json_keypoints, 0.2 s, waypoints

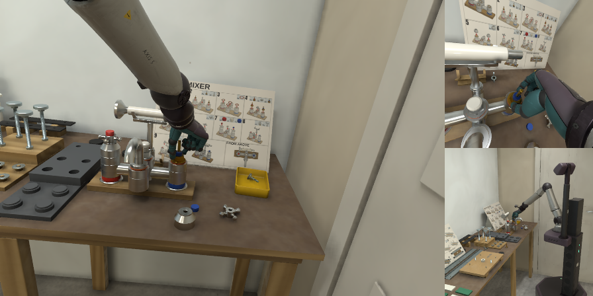R 642 -11 122, 12 27 -96, 95 -32 3, 16, tips 15 26 124, 15 69 125, 6 44 73, -10 40 65, -21 39 58. Base. Camera 35 -284 407, 90 23 -36, 29 -95 12
{"arm": {"points": [628.0, -43.5, 236.2, 625.0, -5.4, 121.1, 658.9, -16.6, 122.0], "thumb": [15.1, 25.5, 124.0], "index": [15.1, 68.8, 125.0], "middle": [6.3, 43.8, 72.6], "ring": [-9.6, 40.3, 64.6], "little": [-21.4, 39.0, 58.1]}, "base": [0.0, 0.0, 0.000]}

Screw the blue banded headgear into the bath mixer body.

{"arm": {"points": [639.4, -49.0, 239.0, 629.1, -11.8, 124.4, 658.6, -12.2, 125.4], "thumb": [15.6, 32.0, 123.5], "index": [15.6, 64.3, 124.5], "middle": [6.3, 43.9, 73.3], "ring": [-9.6, 40.3, 64.3], "little": [-21.2, 39.0, 57.3]}, "base": [-0.1, -0.7, 0.000]}
